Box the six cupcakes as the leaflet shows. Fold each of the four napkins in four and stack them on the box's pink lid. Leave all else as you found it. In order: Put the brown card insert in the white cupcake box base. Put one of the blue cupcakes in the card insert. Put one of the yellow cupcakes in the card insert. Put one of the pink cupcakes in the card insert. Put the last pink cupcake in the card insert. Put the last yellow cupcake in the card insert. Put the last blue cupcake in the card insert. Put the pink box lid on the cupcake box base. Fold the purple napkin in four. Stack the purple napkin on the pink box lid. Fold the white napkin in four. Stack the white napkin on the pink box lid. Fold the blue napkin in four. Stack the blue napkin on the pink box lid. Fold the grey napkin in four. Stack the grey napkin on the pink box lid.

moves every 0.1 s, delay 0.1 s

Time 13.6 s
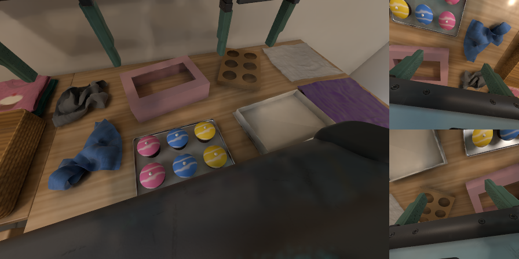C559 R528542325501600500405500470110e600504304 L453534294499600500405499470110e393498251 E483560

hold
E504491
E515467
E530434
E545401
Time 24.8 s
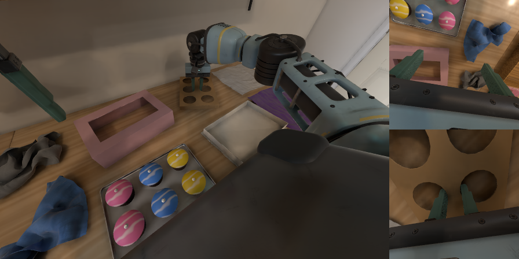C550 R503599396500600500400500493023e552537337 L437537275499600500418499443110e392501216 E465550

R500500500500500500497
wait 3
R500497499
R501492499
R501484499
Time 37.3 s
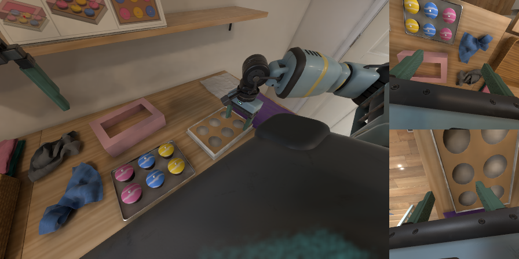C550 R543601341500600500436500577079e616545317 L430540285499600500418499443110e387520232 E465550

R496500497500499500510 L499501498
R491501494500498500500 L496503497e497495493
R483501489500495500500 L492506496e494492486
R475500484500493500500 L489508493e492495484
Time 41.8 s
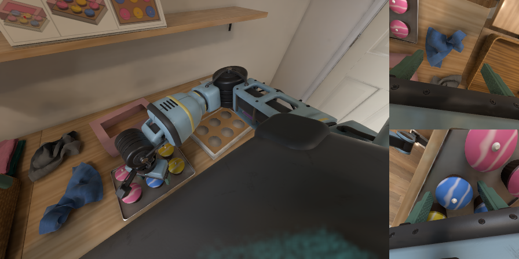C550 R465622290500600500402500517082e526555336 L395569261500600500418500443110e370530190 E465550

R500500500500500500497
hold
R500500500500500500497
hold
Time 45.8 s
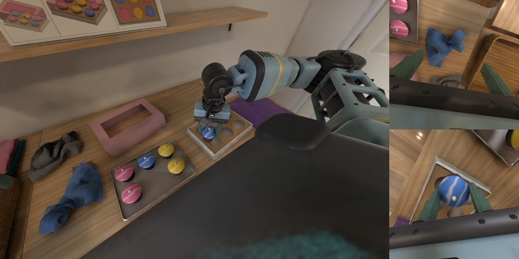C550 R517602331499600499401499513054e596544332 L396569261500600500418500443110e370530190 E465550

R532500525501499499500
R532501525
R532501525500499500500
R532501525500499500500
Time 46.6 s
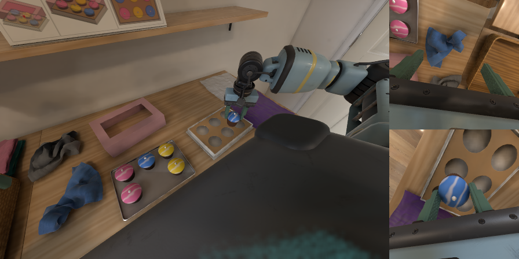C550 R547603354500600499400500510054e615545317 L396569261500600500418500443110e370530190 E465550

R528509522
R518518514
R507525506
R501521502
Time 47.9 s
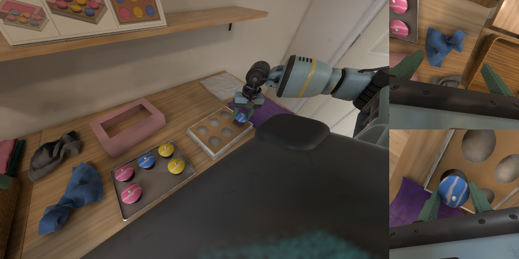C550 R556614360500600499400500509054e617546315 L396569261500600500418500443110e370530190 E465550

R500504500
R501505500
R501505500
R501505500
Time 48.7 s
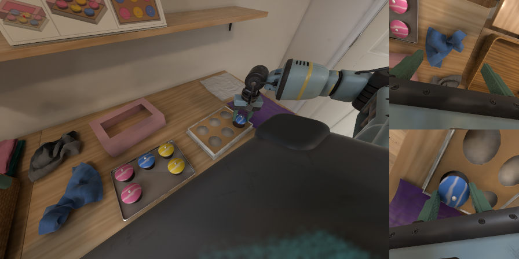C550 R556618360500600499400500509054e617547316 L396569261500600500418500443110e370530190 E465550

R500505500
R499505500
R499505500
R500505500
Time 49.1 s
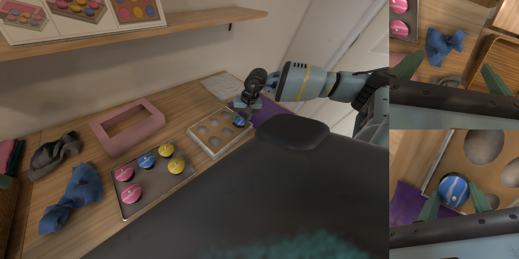C550 R556620360500600499400500509054e616547316 L396569261500600500418500443110e370530190 E465550

R501504500
R500499500
hold
hold
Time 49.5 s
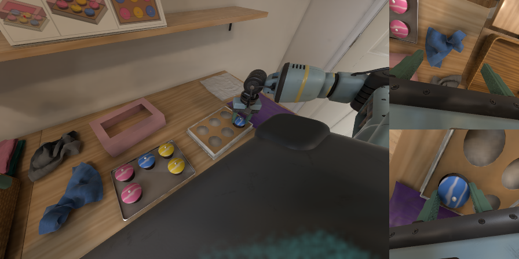C550 R556621360500600499400500509054e616547316 L396569261500600500418500443110e370530190 E465550

hold
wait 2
R501500500500500500530
hold
hold
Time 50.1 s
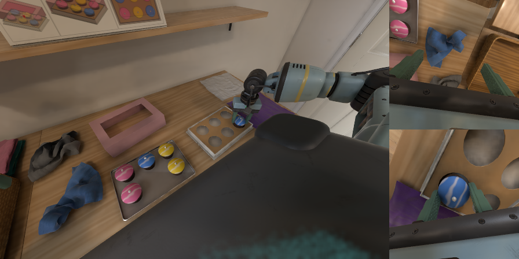C550 R556621360500600499400500509068e617547316 L396569261500600500418500443110e370530190 E465550

hold
hold
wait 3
R500495500
R500488500
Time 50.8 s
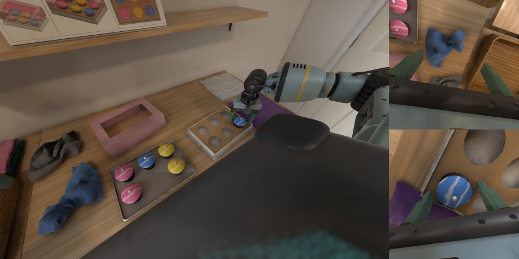C550 R556620360500600499400500509084e617547316 L396569261500600500418500443110e370530190 E465550

R500478500
R498471498
R489470491
R479475483500501500500
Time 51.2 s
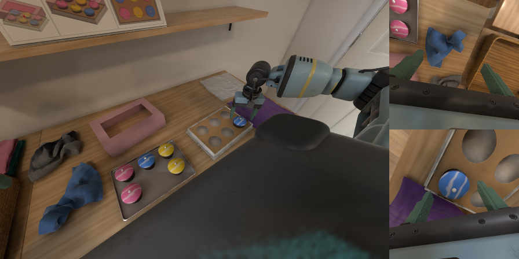C550 R555610359500600500400500509084e617546315 L396569261500600500418500443110e370530190 E465550

R471487477
R466497473500501500500
R464501472500501500500
R464501472500501500500
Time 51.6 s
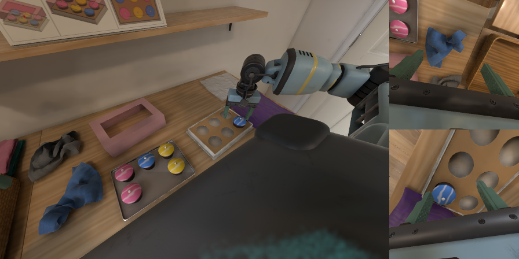C550 R542605349500600500401500511084e612546320 L396569261500600500418500443110e370530190 E465550

R464501472500501500500e477500519
R464501472499502500500
R463500472
R464501471500501500500
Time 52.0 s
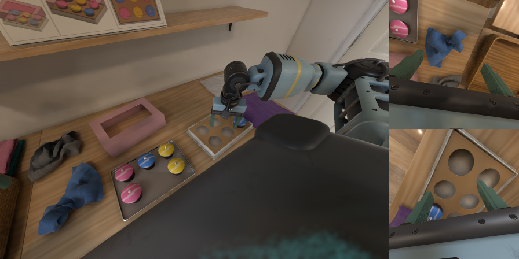C550 R526605337500600500401500513084e600547329 L396569261500600500418500443110e370530190 E465550

R464501471
R464501472500501501500
R464500472e458500516
R464500472499501500500e455499515
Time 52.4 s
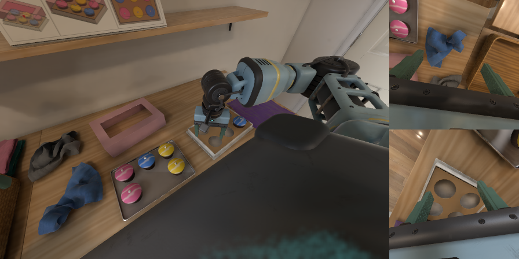C550 R510606324500600500401500514084e584548337 L396569261500600500418500443110e370530190 E465550

R463500471500502500500e453501513
R464502471e453503510
R464501472500501500500
R465502473499501500500
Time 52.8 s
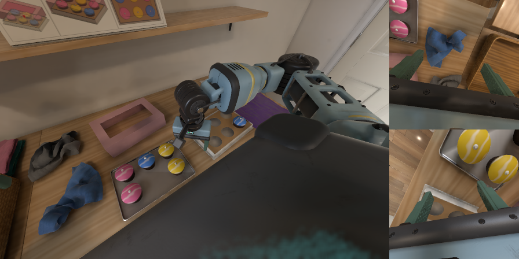C550 R494606311500600501401500516084e562549342 L396569261500600500418500443110e370530190 E465550

R470505476
R478509482500501501500
R488511491
R497511497
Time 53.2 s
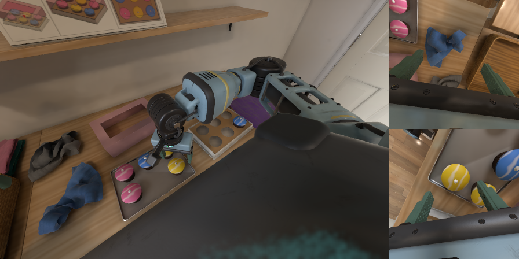C550 R482609302500600500402500518084e548552342 L396569261500600500418500443110e371530190 E465550

R500507500
hold
hold
hold
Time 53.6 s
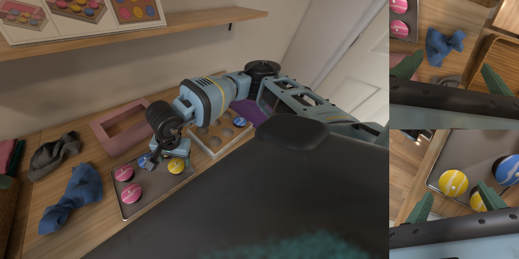C550 R482611302500600500402500518084e548553341 L396569261500600500418500443110e370530190 E465550

R500502500
R501504500
R501508501
R500512501
R500516500
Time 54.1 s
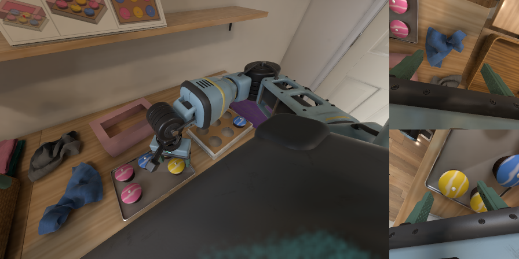C550 R482614302500600500402500518084e549555341 L396569261500600500418500443110e370530190 E465550

R500517500
R500516500
R500514500
R500510500
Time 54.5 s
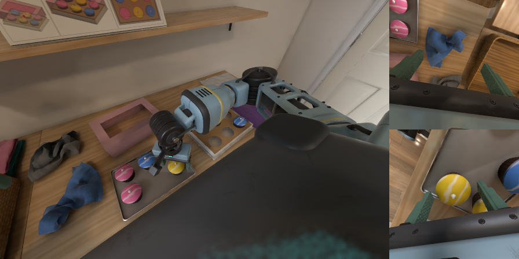C550 R482621302500600500402500518084e549559341 L396569261500600500418500443110e370530190 E465550

R500505500
R500502500
hold
hold
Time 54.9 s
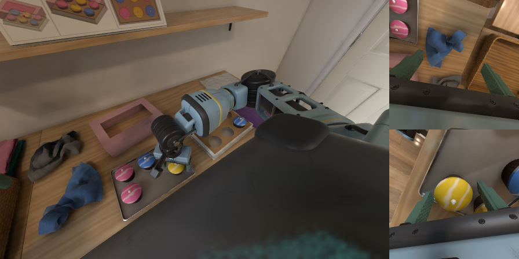C550 R482623302500600500402500518084e549560341 L396569261500600500418500443110e370530190 E465550

R500500500500500500497
hold
R500500500500500500496
hold
R500500500500500500497
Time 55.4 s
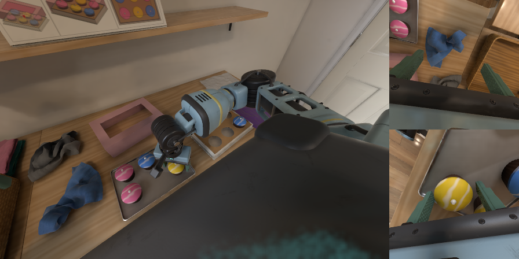C550 R482623302500600500402500518079e549560341 L396569261500600500418500443110e370530190 E465550

hold
R500500500500500500497
hold
R500500500500500500497
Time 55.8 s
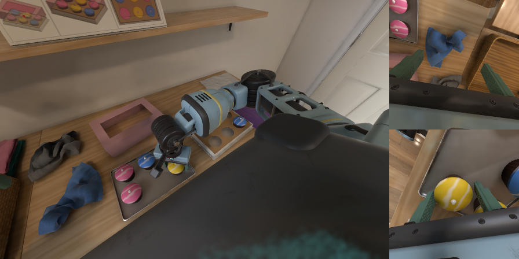C550 R482623302500600500402500518073e549560341 L396569261500600500418500443110e370530190 E465550

hold
R500500500500500500497
hold
R500500500500500500497
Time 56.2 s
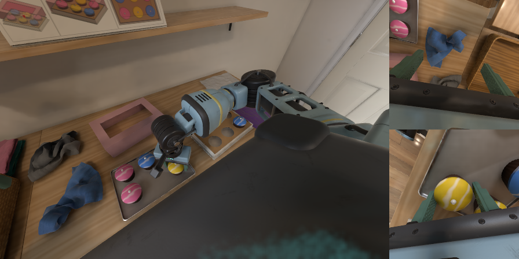C550 R482623302500600500402500518067e549560341 L396569261500600500418500443110e370530190 E465550

hold
R500500500500500500497
hold
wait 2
R500496500
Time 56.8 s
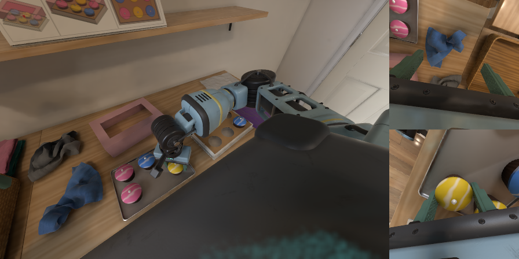C550 R482623302500600500402500518062e549560341 L396569261500600500418500443110e370530190 E465550

R500490500
R500481500500500500497e499486502
R500473500500500500496
R501467500500500500509
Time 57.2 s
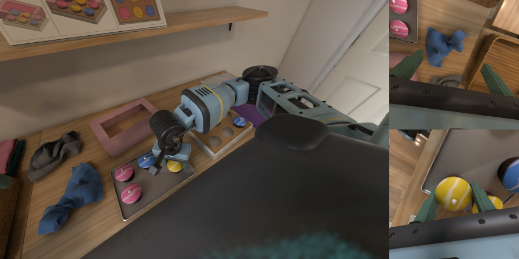C550 R482615302500600500402500518060e549555341 L396569261500600500418500443110e370530190 E465550

R502465501500500500497
R509469507
R518476513500499499500
R525487519500499499496
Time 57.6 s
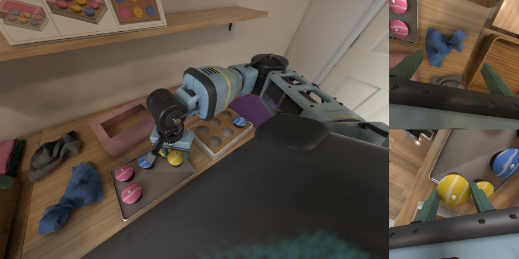C550 R486602305500600500402500517058e554548342 L396569261500600500418500443110e371530190 E465550

R529496522500499500509
R531501524500498500497
R531501524e542497494
R530500524500499500500e541496492
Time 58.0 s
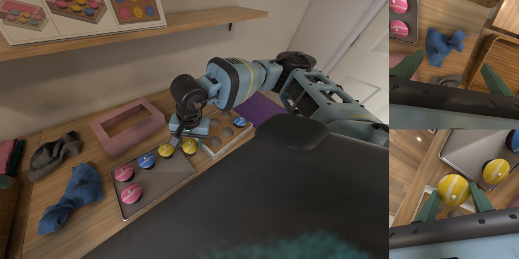C550 R499601315500600500401500515056e572547340 L396569261500600500418500443110e370530190 E465550

R530500523500499500496e541498490
R531501523500499500509e538499487
R531501524500498499497
R530500524500498499509
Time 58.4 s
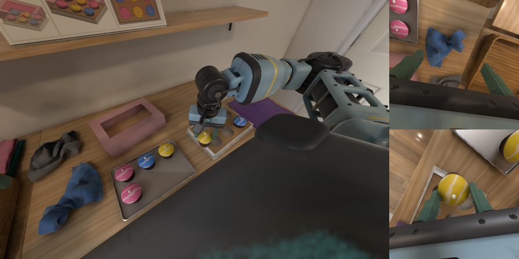C550 R513602326500600500401500513055e589546335 L396568261500600500418500443110e370530190 E465550

R530501523
R530500524501499500500
R531500524
R531500523500499500500
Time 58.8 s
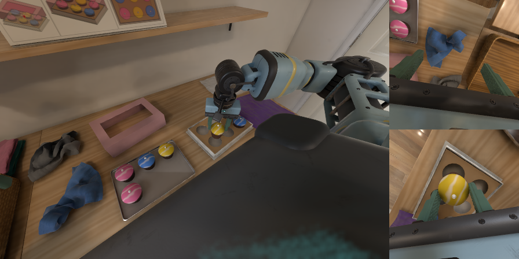C550 R526602336500600500401500511054e603546328 L396569261500600500418500443110e370530190 E465550

R530501523
R528507522500499500500
R524513519
R515521512500499499500
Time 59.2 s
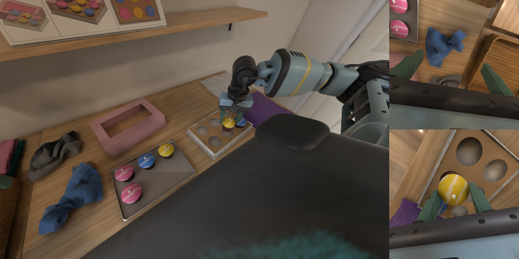C550 R538605345499600500400500510055e612546321 L396569261500600500418500443110e370530190 E465550

R505525504
R500520500
R499511500
R500505500
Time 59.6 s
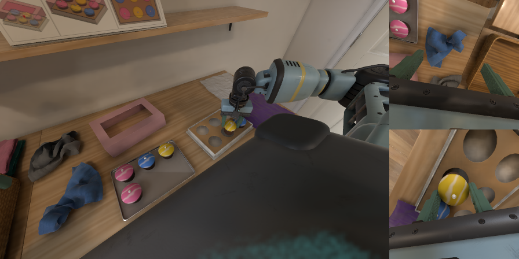C550 R540613346501600500400501509055e612548321 L396569261500600500418500443110e370530190 E465550

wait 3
R500500500
R500501500
R500502500
R499503500
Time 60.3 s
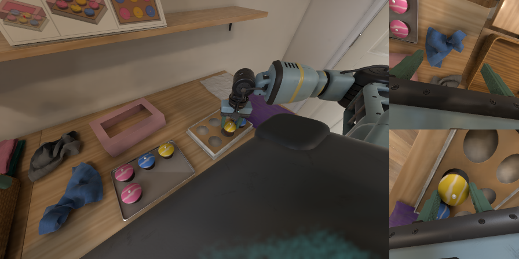C550 R540614347500600500400500509055e612548321 L396569261500600500418500443110e370530190 E465550

R499503500
R499504500
R500505500
R500505500
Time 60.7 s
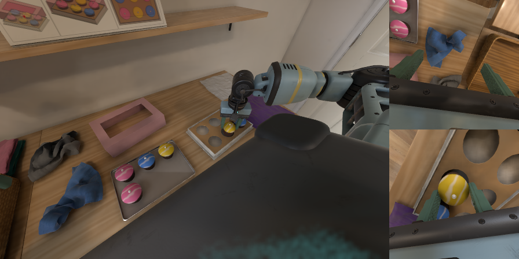C550 R540616346501600500400501509055e611549321 L396569261500600500418500443110e370530190 E465550

R499505500
R499505500
R500505500
R500505500
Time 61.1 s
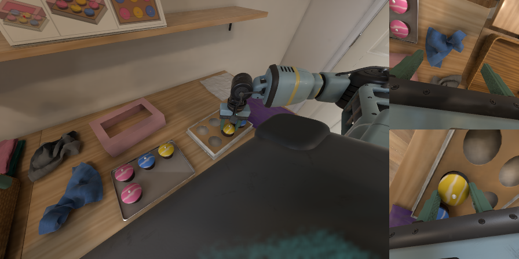C550 R539618346500600500400500509055e611549322 L396569261500600500418500443110e370530190 E465550

R500505500
R500505500
R500500500
R500498500500500500509
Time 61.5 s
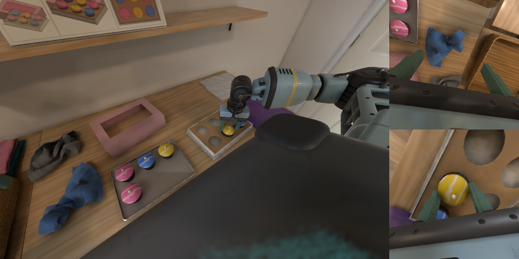C550 R539620347501600500400501509055e610550322 L396569261500600500418500443110e370530190 E465550

hold
hold
hold
hold
R500500500500500500529
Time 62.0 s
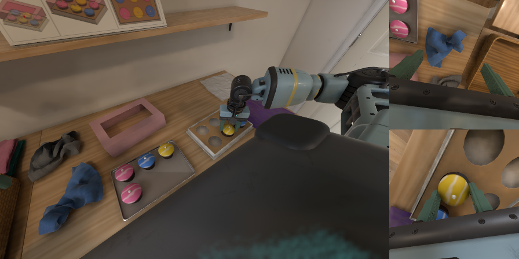C550 R539620347501600500400501509055e611550322 L396569261500600500418500443110e370530190 E465550

hold
hold
hold
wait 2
R500495500500500501500
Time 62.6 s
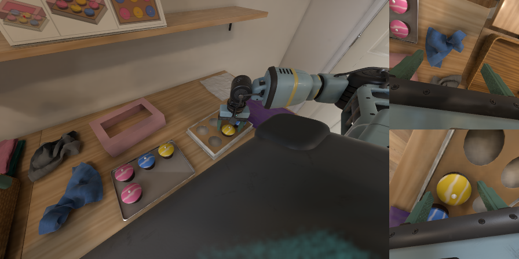C550 R539620347501600500400501509084e611550322 L396569261500600500418500443110e370530190 E465550

R500489500
R500478500
R498471498
R488472490
